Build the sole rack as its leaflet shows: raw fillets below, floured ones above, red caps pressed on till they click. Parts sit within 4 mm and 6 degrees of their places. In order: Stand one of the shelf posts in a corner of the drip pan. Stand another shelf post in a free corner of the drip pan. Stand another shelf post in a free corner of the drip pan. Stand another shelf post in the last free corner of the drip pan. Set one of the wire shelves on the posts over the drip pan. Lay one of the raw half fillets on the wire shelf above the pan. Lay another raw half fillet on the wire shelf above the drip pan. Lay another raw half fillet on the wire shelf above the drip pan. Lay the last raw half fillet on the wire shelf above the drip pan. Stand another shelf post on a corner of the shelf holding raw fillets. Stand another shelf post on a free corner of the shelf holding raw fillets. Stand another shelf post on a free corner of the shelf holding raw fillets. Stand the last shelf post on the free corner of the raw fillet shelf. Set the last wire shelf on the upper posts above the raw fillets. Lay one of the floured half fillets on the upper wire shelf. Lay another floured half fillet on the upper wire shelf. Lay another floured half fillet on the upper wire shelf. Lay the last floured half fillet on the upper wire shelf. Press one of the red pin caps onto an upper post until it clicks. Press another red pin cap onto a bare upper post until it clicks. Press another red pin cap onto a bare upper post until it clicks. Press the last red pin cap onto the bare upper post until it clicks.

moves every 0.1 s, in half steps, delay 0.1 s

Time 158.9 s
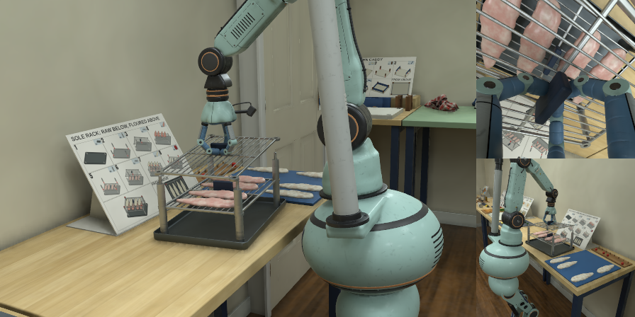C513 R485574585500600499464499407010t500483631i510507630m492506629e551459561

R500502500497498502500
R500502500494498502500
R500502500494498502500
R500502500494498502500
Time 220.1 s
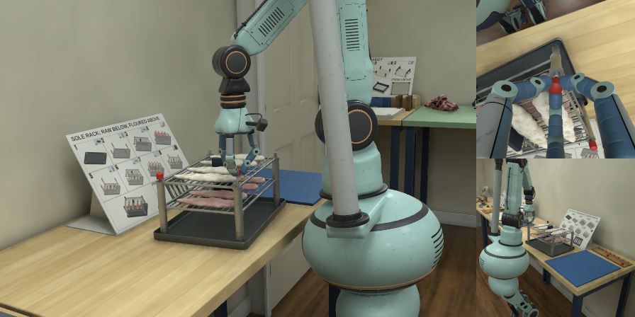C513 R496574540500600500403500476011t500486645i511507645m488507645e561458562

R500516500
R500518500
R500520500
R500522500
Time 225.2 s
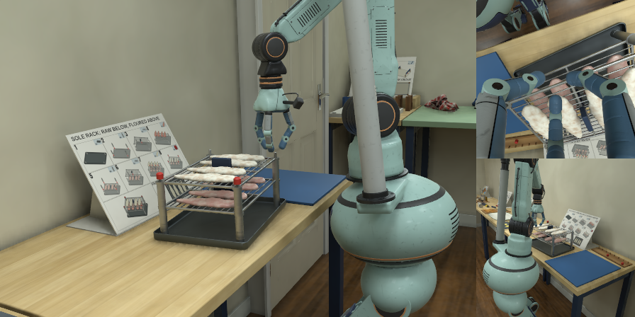C513 R521566576500600500403500476031t500476647i521512646m479512647e592458600

B499483500
B499488500
B499493500
hold
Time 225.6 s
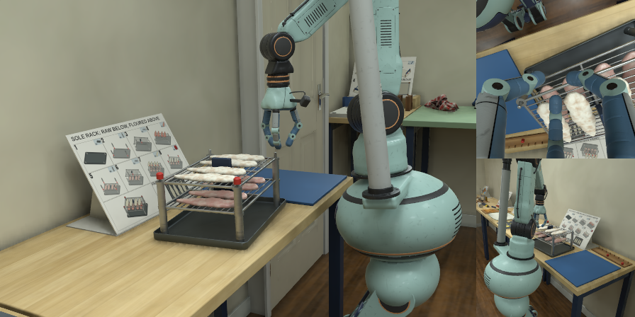C513 R526566583500600499403500476031t500476647i521512646m479512647e597458607

hold
hold
hold
hold
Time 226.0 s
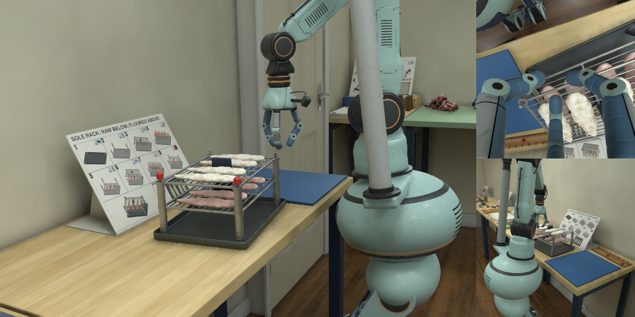C513 R526566583500600500403500476031t500476647i521512646m479512647e597458607

R493494519
R482492538
R468498567
R459508590
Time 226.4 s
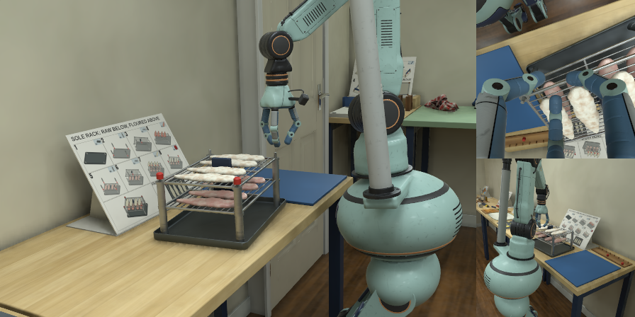C513 R524565587500600499403500476031t500476647i521512646m479512647e597458606

R454516603
R451520610
R452524612
R452528609
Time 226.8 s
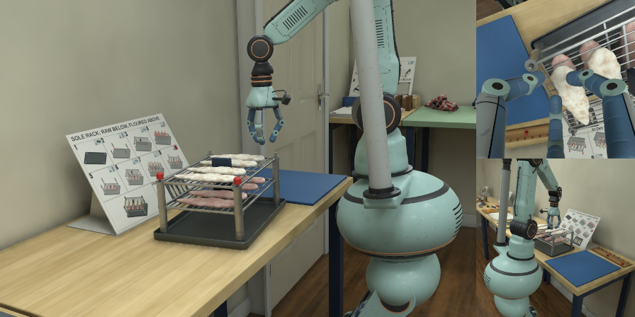C513 R515568609501600499403500476031t500476647i521512646m479512647e587458603

R451532610
R450534608
R451536607
R453538606
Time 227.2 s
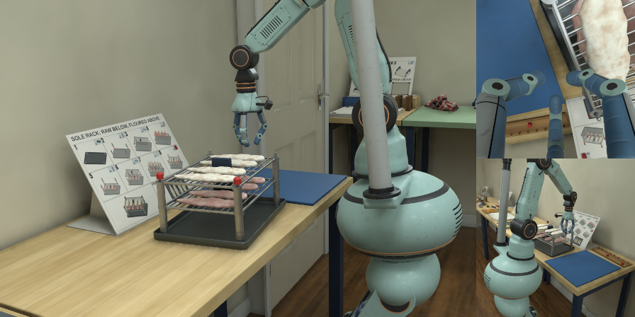C513 R504575633501600499403500476031t500476647i521512646m479512647e571461609

R451542607
R451544607501500502500
R452544604
R454546603
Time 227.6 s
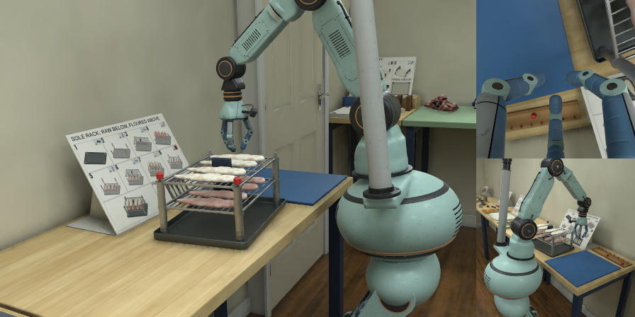C513 R494584656501600498403500476031t500476647i521512646m479512647e555469621

R454546603
R452548604
R452550604
R452550602
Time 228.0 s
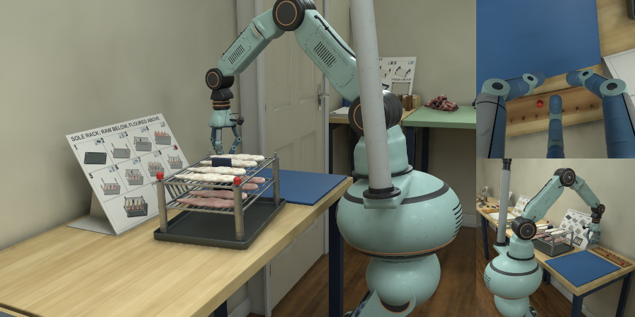C513 R484594679501600498403500476031t500476647i521512646m479512647e542483636

R455548598
R457546591
R467536570
R478524546
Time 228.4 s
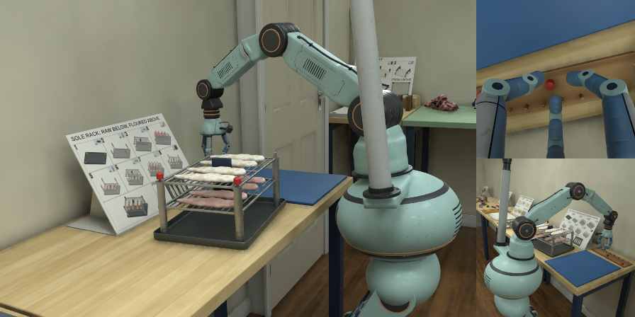C513 R475604700501600498403500476031t500476647i521512646m479512647e533502649

R488512522
hold
hold
hold
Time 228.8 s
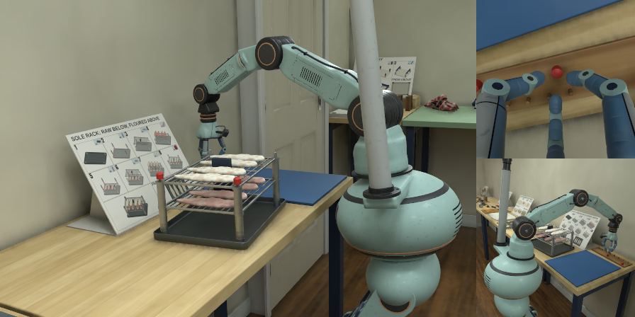C513 R472608706500600499403500476031t500476647i521512646m479512647e531509653

hold
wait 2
R497500499
hold
R500500500
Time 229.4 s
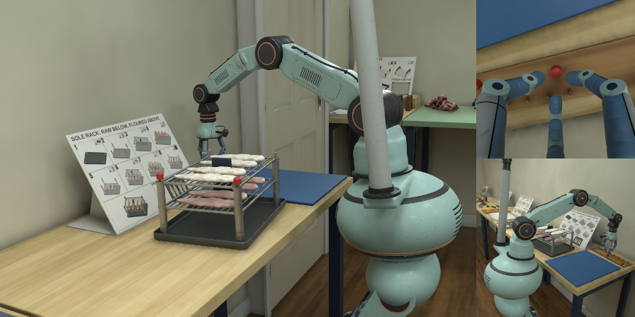C513 R471608706500600499403500476031t500476647i521512646m479512647e531509653

hold
R500502500
R500514500
R501526497
R502530499
R500530500t500501500
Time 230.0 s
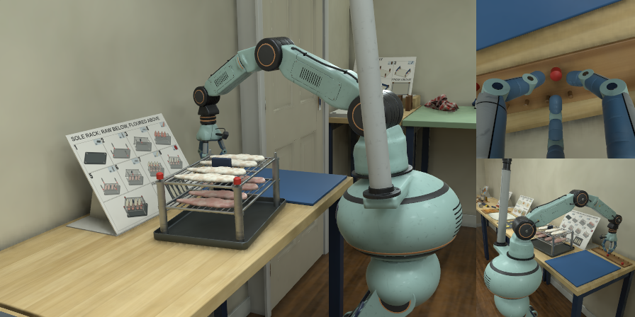C513 R472610706500600499403500476031t500476647i521512646m479512647e530510653

R500528500t500506498i494496498m507496497
R500522500t500502500i498499500m502499500
R500512500t500507498i492495497m509495497
Rt500498501i501501501m498501501
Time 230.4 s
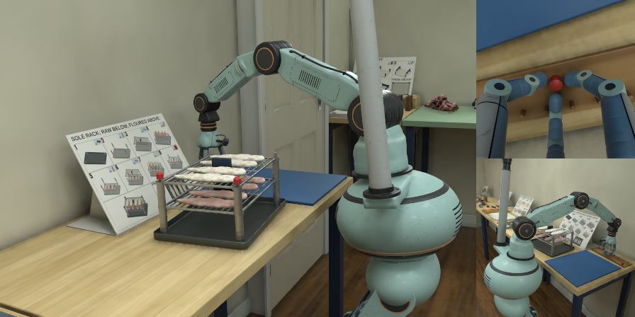C513 R472616706500600499403500476024t500480646i518510645m483510645e529513654

Rm498501501
Rt500503501i498499502m502499502
Rt500506500
Rt500508497i491495496m509494496
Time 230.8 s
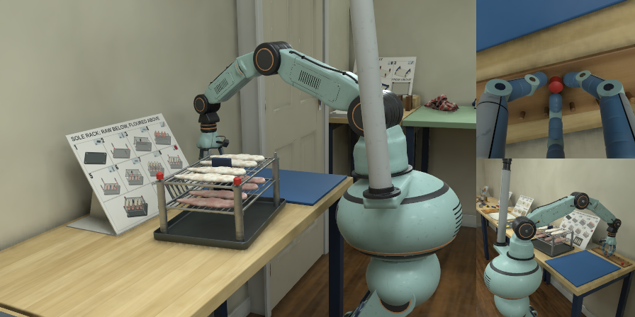C513 R472617706500600499403500476024t500480647i517510646m483510646e529513654

Rt500504500i496498500m504498500
Rt500504498i494497497m506497497
Rt500515493i482489489m519490489
Rt500524484i470482476m531482475
